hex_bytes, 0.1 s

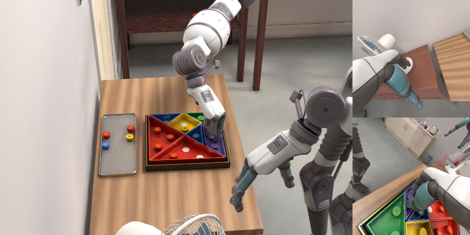R 102 1095 1342, 2 100 -4, 43 -4 -90, 7, tips 21 38 154, 24 78 156, 9 54 83. L 189 885 875, 0 100 0, 91 0 40, 119, tips 21 13 152, 30 -130 154, 6 -130 154. Base. Camera 1132, -1 61 79, 100 1 0

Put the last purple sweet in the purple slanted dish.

800800800800800800F038007D9800801828801800800800800800800800800800000800800800800800800800800800800800800
